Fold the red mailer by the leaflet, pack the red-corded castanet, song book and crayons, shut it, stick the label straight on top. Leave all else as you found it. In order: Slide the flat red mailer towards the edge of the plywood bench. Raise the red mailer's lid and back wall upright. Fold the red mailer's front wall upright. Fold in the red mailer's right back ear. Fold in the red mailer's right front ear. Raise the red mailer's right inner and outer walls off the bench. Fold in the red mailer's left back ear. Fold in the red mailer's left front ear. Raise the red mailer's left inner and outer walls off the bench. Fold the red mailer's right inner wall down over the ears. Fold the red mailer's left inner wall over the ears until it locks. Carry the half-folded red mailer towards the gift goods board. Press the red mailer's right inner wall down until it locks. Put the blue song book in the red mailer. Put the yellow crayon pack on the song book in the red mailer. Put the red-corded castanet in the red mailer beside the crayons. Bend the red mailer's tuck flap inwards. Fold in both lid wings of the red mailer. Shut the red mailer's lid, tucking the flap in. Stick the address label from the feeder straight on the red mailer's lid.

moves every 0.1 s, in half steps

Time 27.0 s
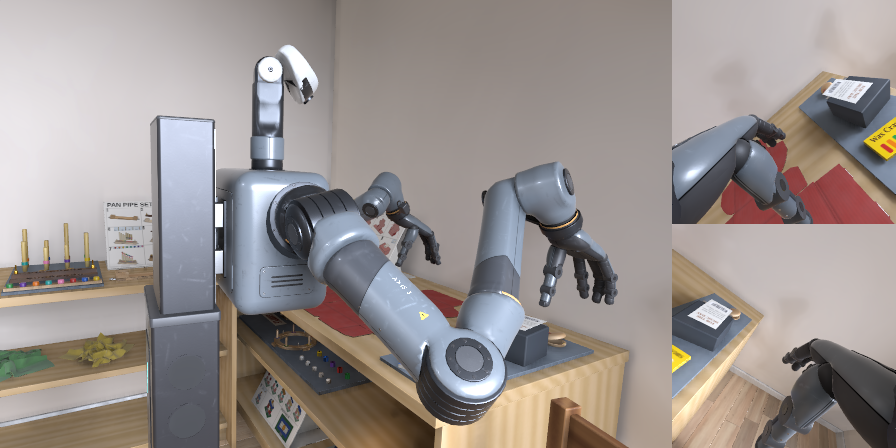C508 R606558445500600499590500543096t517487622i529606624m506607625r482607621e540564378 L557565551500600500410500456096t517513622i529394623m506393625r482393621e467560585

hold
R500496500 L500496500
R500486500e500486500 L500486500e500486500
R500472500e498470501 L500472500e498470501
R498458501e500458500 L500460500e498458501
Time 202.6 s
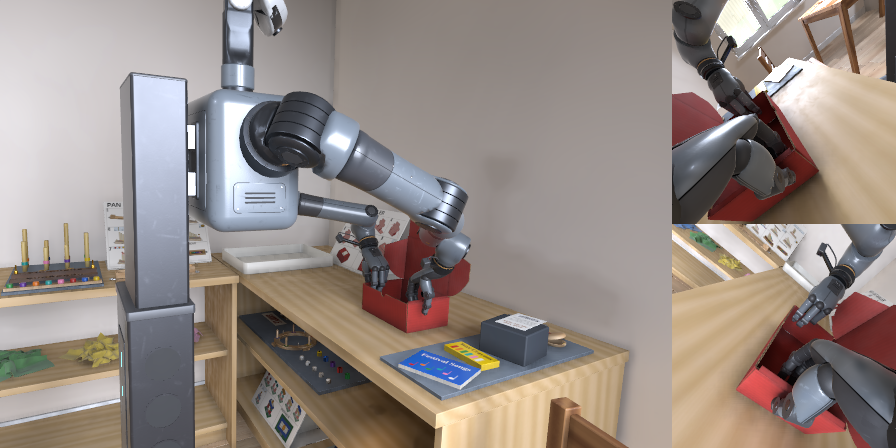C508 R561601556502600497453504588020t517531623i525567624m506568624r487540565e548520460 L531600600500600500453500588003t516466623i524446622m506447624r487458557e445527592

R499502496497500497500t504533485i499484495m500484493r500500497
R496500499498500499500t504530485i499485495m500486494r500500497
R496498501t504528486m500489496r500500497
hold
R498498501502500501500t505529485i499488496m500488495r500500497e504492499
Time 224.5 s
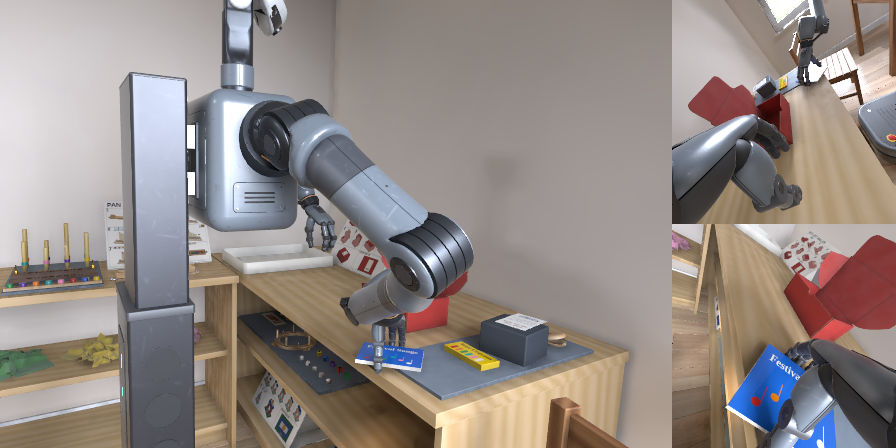C508 R531614504501600501525498597096t517480618i530614619m506615620r481614616e533532397 L486569620500600500423500564050t517486623i527420624m506420625r487460567e398494596

R502506499
R502508499m500499501
hold
hold
hold
R502504499t500501500i500499500r500497502
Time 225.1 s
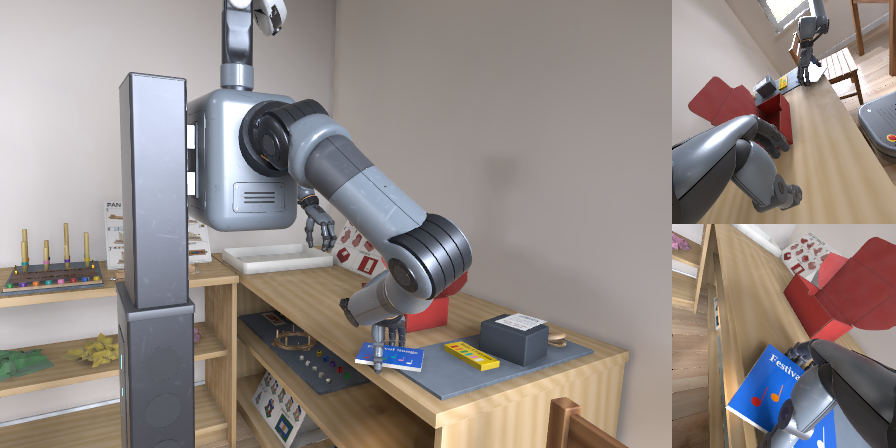C508 R531614504501600502525498597096t517479618i530614619m506615620r481614617e532532397 L486569620500600500423500564050t517486623i527420624m506420625r487460567e398494596

R502502499t500507503i500496502m500499501r501494504
Rt500513505i500493503m500497501
Rt500517505i499491503m500495501
Rt500515504i500492502
Rt501514503m500495501
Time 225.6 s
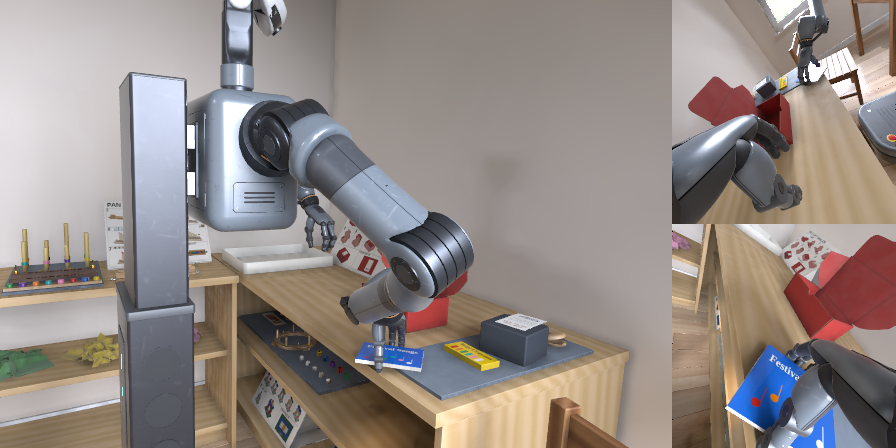C508 R531614504501600501525499597096t516487621i529606622m506612621r482608620e533532397 L486569620500600500423500564050t517486623i527420624m506420625r487460567e398494596

Rr500499500
Ri500496502
hold
Ri500494502m500497501
Rm500496502r500499501
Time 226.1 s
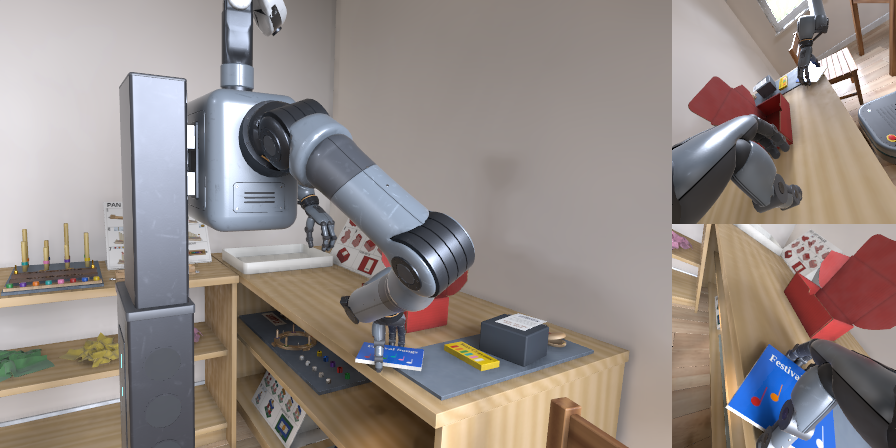C508 R531614504501600500525499597096t516488621i529607622m506611621r482608620e533531397 L486569620500600500423500564050t517486623i527420624m506420625r487460567e398494596

hold
R499506498
Rt500511503i500493503r500496501
R499502498
R499494498
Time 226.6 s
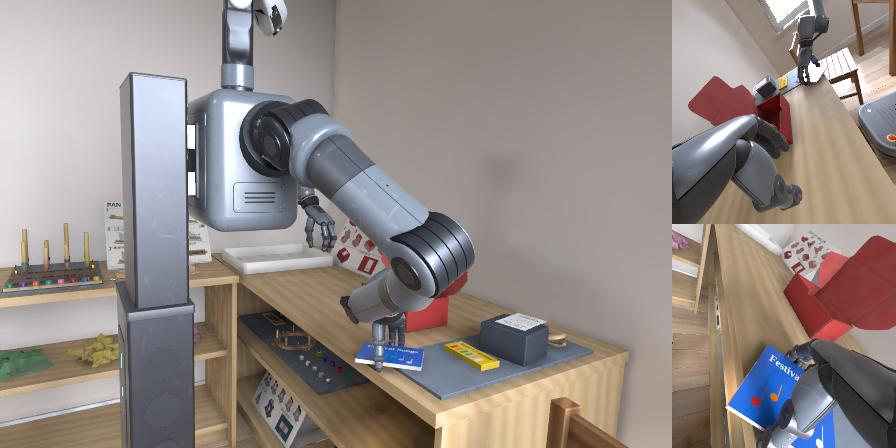C508 R531613504501600501525499597096t516488621i529608622m506610622r482607621e533531397 L486569620500600500423500564050t517486623i527420624m506420625r487460567e398494596

R499478498t501512503i500490503m500496501
R500456500
R500436500
R500422500
R501414502e524450491
